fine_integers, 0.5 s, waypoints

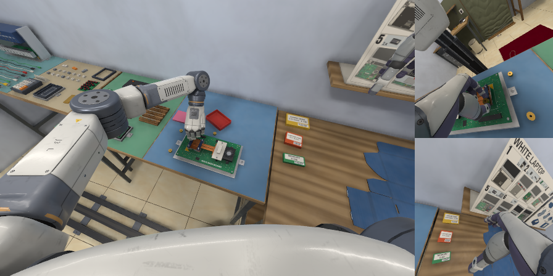R 411 -450 366, 0 0 -100, 62 -79 0, 96, tips 15 -12 123, 21 106 124, 4 106 125, -13 107 122, -28 104 102. L 515 23 59, 0 1 -100, 98 -19 0, 3, tips 13 -34 124, 16 -58 125, 6 -44 68, -10 -40 61, -21 -39 54. Base. Head -5 54. Camera 123 -7 575, 59 -5 -81, -9 -100 0
41061,-44976,36632,-29676,-10272,-22,9600,1497,-1203,12307,2110,10564,12424,396,10633,12532,-1253,10668,12163,-2812,10437,10222,51526,2252,5879,-24161,-20012,-105,265,1316,-3357,12392,1646,-5832,12468,641,-4413,6847,-957,-4028,6053,-2096,-3937,5440,0,0,0,-885,9407

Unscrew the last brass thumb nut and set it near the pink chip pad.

41029,-44976,36641,-29623,-10437,-34,9600,1492,-1200,12307,2112,10562,12425,393,10631,12533,-1256,10666,12164,-2813,10435,10223,51555,2262,5904,-8028,-30390,-111,0,1583,-4329,12126,1757,-4941,12166,646,-4420,6355,-1004,-4164,5687,-2118,-4079,5165,0,-3,0,-855,9401
